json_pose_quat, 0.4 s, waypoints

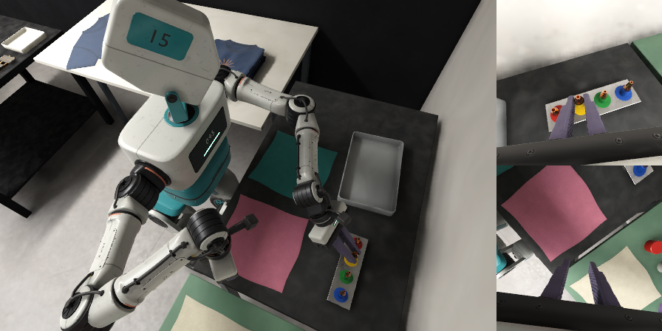R 350 -299 167, 0 0 -100, 70 -71 0, 40. L 640 -100 57, 63 -12 -77, -17 -98 0, 19. Base. Camera 546 -437 945, -30 47 -83, 90 43 -8
{"right": {"position": [0.350, -0.299, 0.167], "rotation": [0.000, 0.925, 0.380, 0.000], "gripper": 0.040}, "left": {"position": [0.640, -0.100, 0.057], "rotation": [0.032, 0.936, -0.082, 0.341], "gripper": 0.019}, "base": [0.000, 0.000, 0.000]}

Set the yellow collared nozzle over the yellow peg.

{"right": {"position": [0.349, -0.299, 0.168]}, "left": {"position": [0.640, -0.100, 0.047], "gripper": 0.012}}
